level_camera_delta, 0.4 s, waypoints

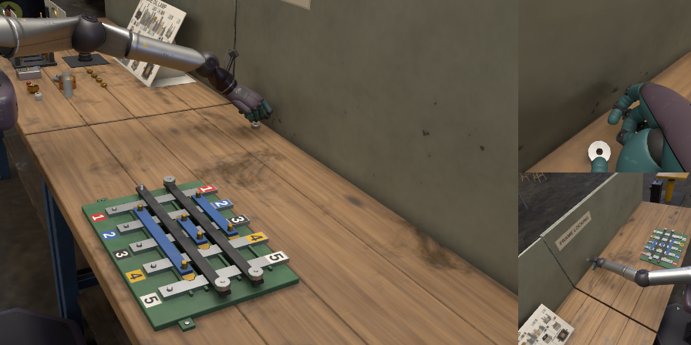R 24 664 1699, 24 88 42, 87 0 -49, 24, tips 16 20 107, 17 75 108, 7 44 74, -10 40 66, -22 39 60. Base. Camera 702, 2 45 89, 100 -5 0

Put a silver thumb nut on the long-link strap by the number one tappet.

R503540503500500500499t500500500m500500499r500500500l500500500 B500500500
